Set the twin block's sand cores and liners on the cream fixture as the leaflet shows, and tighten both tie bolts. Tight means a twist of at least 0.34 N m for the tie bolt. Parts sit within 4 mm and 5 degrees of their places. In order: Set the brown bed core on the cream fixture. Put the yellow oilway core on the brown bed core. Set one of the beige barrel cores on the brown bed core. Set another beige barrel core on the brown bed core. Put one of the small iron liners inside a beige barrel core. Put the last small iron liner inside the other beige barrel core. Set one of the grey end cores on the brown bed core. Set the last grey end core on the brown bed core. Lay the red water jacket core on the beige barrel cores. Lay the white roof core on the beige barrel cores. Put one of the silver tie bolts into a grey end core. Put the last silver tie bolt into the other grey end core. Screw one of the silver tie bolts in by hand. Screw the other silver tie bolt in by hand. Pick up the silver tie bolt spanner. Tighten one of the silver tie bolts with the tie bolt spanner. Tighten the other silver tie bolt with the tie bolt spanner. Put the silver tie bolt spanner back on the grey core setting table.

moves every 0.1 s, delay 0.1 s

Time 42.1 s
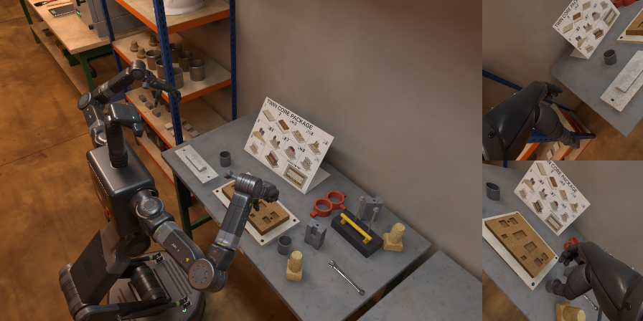C543 R520766475501600499561500579044t515517624i524576625m507577625r490540566l478539560e474758400 L409766636500600500404500471096t515512623i521394624m504394625r487393622l472396602e318759626

B502438500
B502442500
B501447500
B501455500
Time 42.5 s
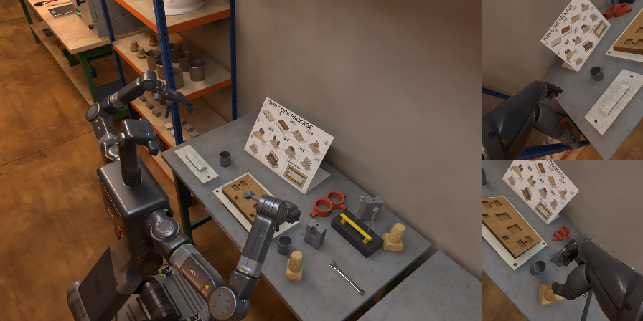C543 R536766453501600500561500579044t515517624i524576625m507577625r490540566l478539560e490758378 L425766614500600500404500471096t515512623i521394624m504394625r487393622l472396602e335759604

B501462500
B501470500
B501479500
B500489500
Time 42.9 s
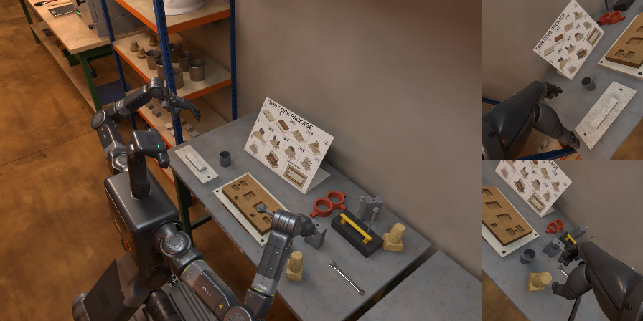C543 R545766441501600500561500579044t515517624i524576625m507577625r490540566l478539560e500758364 L434766601500600500404500471096t515512623i521394624m504394625r487393622l472396602e345759590

hold
hold
hold
hold
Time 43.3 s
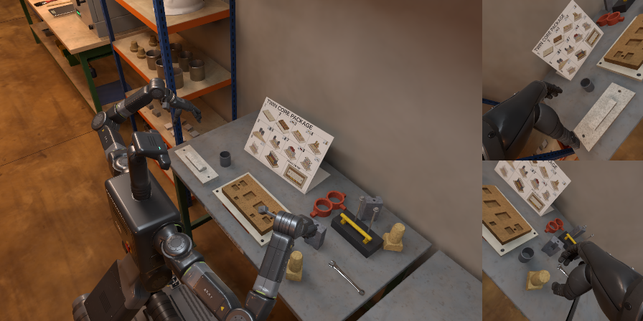C543 R545765440501600499561500579044t515517624i524576625m507577625r490540566l478539560e502758362 L435766601500600500404500471096t515512623i521394624m504394625r487393622l472396602e346759588

hold
hold
hold
hold
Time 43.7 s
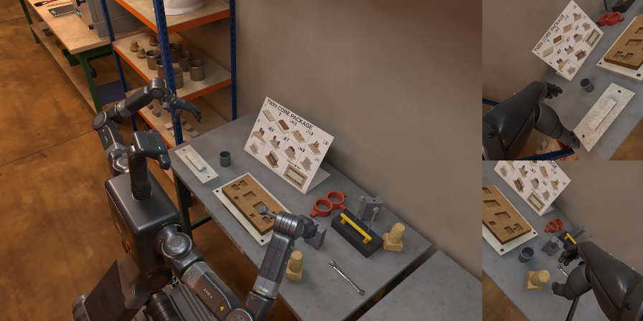C543 R546766440501600500561500579044t515517624i524576625m507577625r490540566l478539560e502758361 L435766600500600500404500471096t515512623i521394624m504394625r487393622l472396602e346759588

R503493504500501500500t500502500i500497500m500497500
R507488508t500505500i500495500m500495500
R517491518500502500500m500495500
R526497527t500504500i500495500m500495500
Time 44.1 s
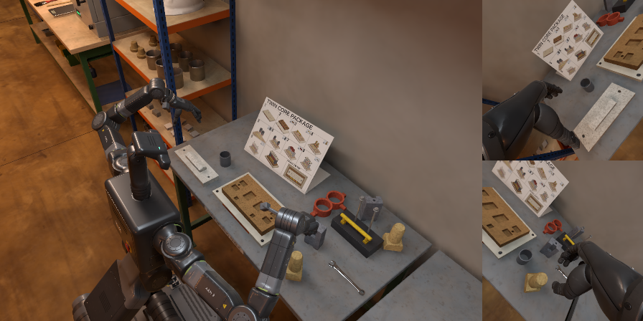C543 R548763442501600500562500579038t515520624i524572625m507573625r490540566l478539560e504758364 L435766600500600500404500471096t515512623i521394624m504394625r487393622l472396602e346759588

R533499535500503500500t500504500i500497500
R536497537500505500500t500504499m500497499
R537497539500507500500t502522494i499489497m499489496r500500498l501500498
R537499538500507499500t500502500i500498500m500498500r500500501l501500500e523494541
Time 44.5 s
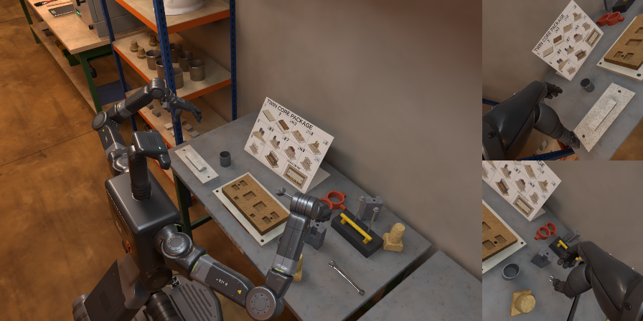C543 R562762456500600500566501575029t515525624i524569625m507569625r490540566l478539559e516757378 L435766600500600500404500471096t515512623i521394624m504394625r487393622l472396602e346759588

R538506536500508499500t501516496i499492498m500492498r500500499l500500499e519496539
R538512533500508499500t499489503i501506502m500506502r500500501l500500501e515498536
R538520529500506499500m500505501e512503533
R540524524500505499500e510503531
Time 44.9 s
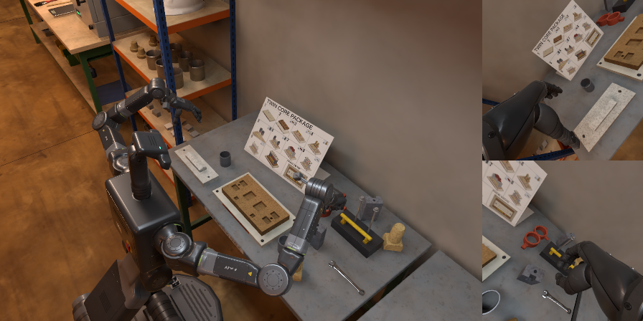C543 R577765471499600499574501568016t516533623i523564625m506564624r490540565l479539559e524755395 L435766601500600500404500471096t515512623i521394624m504394625r487393622l472396602e346759588

R541528518501505499500t500495501
R543529514501505499500
R543530511500504499500
R542531509500503499500
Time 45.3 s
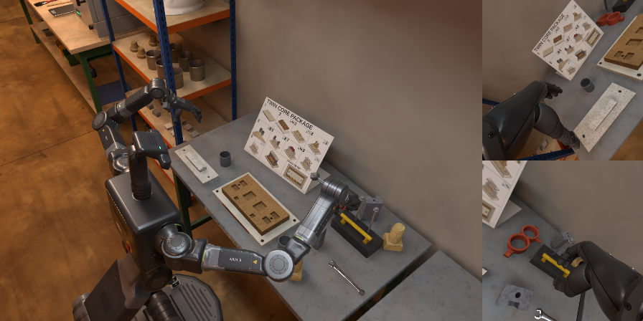C543 R595777479499600500578501563029t515525624i524568626m506569625r490540566l479539559e528757408 L435766601500600500404500471096t515512623i521394624m504394625r487393622l472396602e346759588

R540533507501503499500
R537534505
R527531502500502498500
R517525500
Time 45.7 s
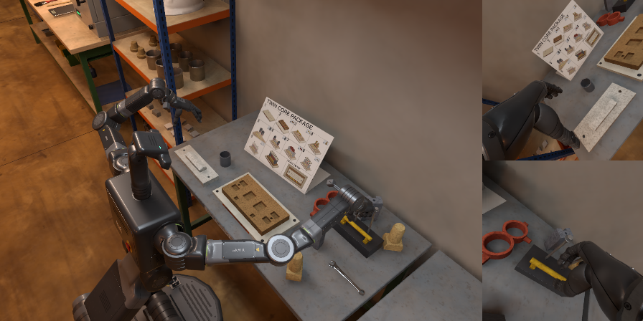C543 R610791483498600500580501560029t515524624i524568626m506569625r490540566l479539559e530760423 L435766601500600500404500471096t515512623i521394624m504394625r487393622l472396602e346759588

R508514499
hold
hold
hold
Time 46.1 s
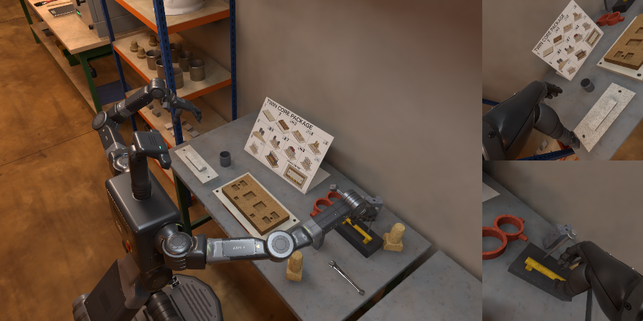C543 R614797483500600500580500559029t515524624i524568626m506569625r490540566l479539559e529762428 L435766601500600500404500471096t515512623i521394624m504394625r487393622l472396602e346759588

R500500499
hold
R499504499
R499512499
R499518498
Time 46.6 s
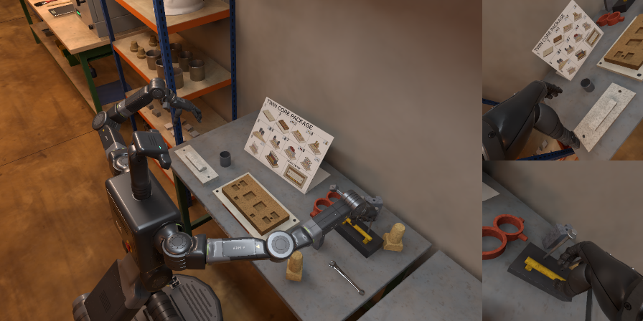C543 R614797483500600500580500559029t515524624i524568626m506569625r490540566l479539559e529762428 L435766601500600500404500471096t515512623i521394624m504394625r487393622l472396602e346759588

R499520498
R499515499
hold
hold
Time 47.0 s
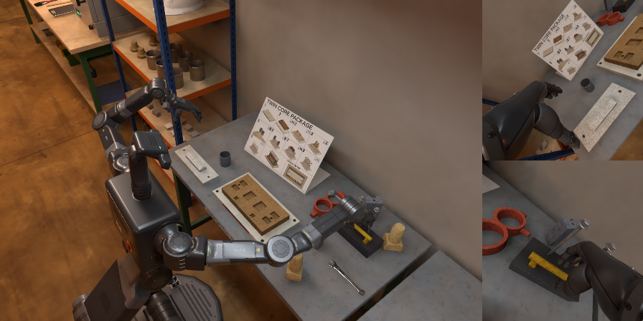C543 R613805483500600500580500559029t515524624i524568626m506569625r490540566l479539559e529767427 L435766601500600500404500471096t515512623i521394624m504394625r487393622l472396602e346759588

hold
Rt500506500i500494500m500496500
hold
Rt500506500i500493499m500495500
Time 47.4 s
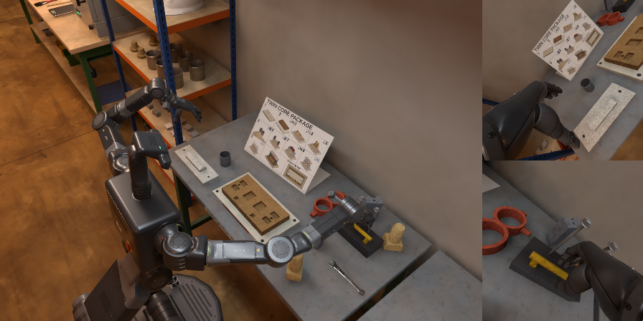C543 R613805483500600500580500559025t515527625i524566626m506567625r490540566l479539559e529767427 L435766601500600500404500471096t515512623i521394624m504394625r487393622l472396602e346759588

Rt500505500i500493499m500495500
Rt500504500i500494500m500495500
Rt500505500m500495500
Rt500499500i499501500m500495500
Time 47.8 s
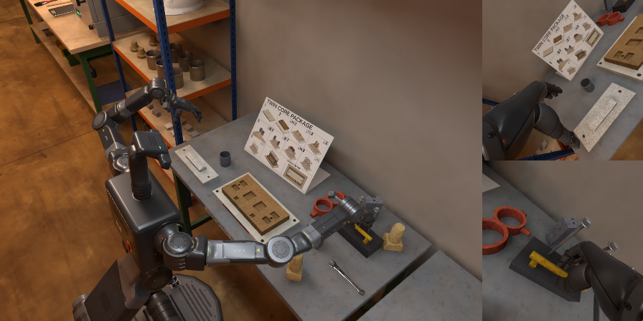C543 R613805483500600500581500559014t515532625i524559626m506561625r490540566l479539559e529767427 L435766601500600500404500471096t515512623i521394624m504394625r487393622l472396602e346759588

Rm500495500
Rt500505499i499496499m500500499
Rt501511497i500493499m500499499r500500499l500500499
Rt501513497r500500497l500500497
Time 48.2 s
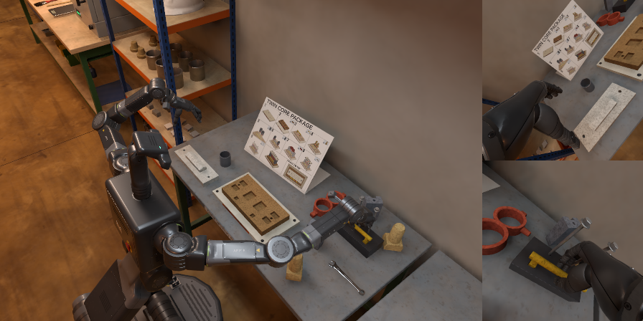C543 R613805483500600500580500559013t515531625i523559626m506559625r490540566l479539559e529767427 L435766601500600500404500471096t515512623i521394624m504394625r487393622l472396602e346759588

Rt501510497i499494498m500497498
Rr500500497
Rr500500497l501501498
Rl501501498
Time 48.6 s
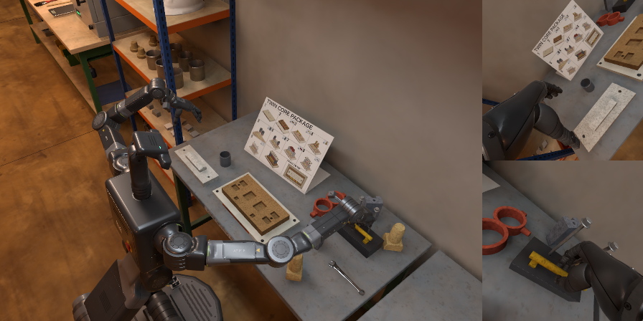C543 R613806483500600500581500559011t515533624i524558626m507559625r491540562l479539557e529767427 L435766601500600500404500471096t515512623i521394624m504394625r487393622l472396602e346759588

R499498498m500497499r500500497l500501498
hold
R499499498r499501498l500500498
hold
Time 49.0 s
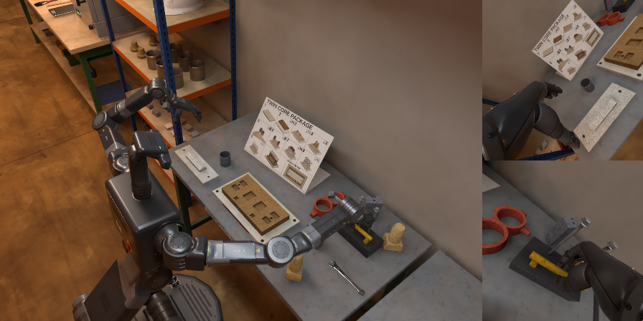C543 R613805483500600500581500559011t515533624i524558626m507559625r491540559l479541554e529767426 L435766601500600500404500471096t515512623i521394624m504394625r487393622l472396602e346759588

hold
R499498499t501508498i499493498m499497499r500501499l500501499
R499496499
R499488499
R498478499
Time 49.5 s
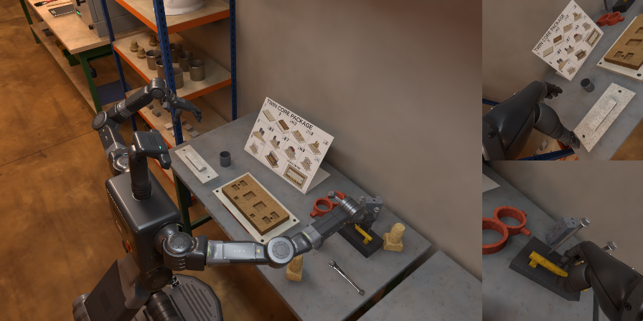C543 R613805483500600500581500559011t515533625i524558626m506559625r490542558l478541552e529767426 L435766601500600500404500471096t515512623i521394624m504394625r487393622l472396602e346759588

R492471499e501486492
R483467498
R470465498500501500500
R459465500
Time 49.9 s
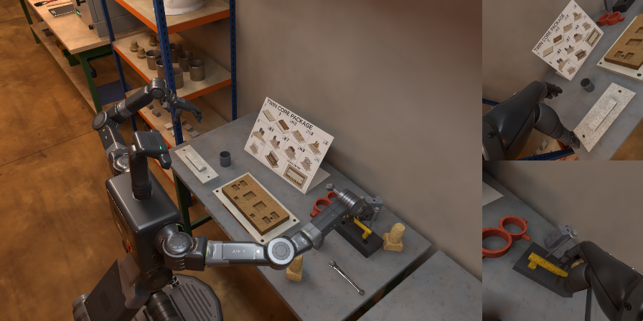C543 R609793482500600500581500559011t515533625i524558626m506559625r490542558l478542552e530762422 L435766601500600500404500471096t515512623i521394624m504394625r487393622l472396602e346759588

R452467503
R450470507501499501500
R448473512501498501500
R448478516500497501500
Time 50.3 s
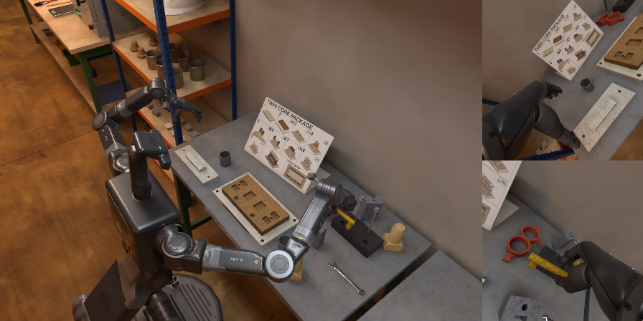C543 R589780484501600500581499559011t515533625i524558626m506559625r490542558l478542552e528760409 L435766601500600500404500471096t515512623i521394624m504394625r487393622l472396602e346759588

R448482520500496501500e499492497
R447486523500496501500
R447491523500497501500
R446496524500497501500
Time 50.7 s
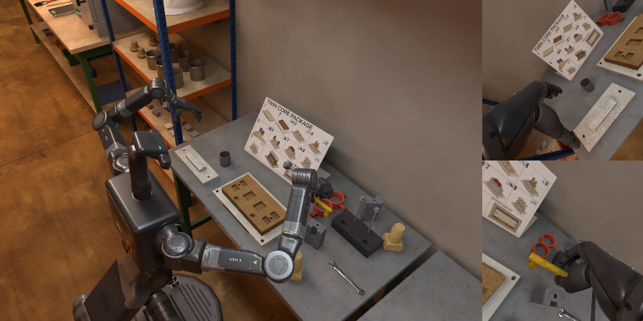C543 R567774493501600500578499563011t515533625i524558626m506559625r490542558l478542552e528758407 L435766601500600500404500471096t515512623i521394624m504394625r487393622l472396602e346759588

R447501524
R447506522
R447511520e502500516
R448514517500501501500e502500517
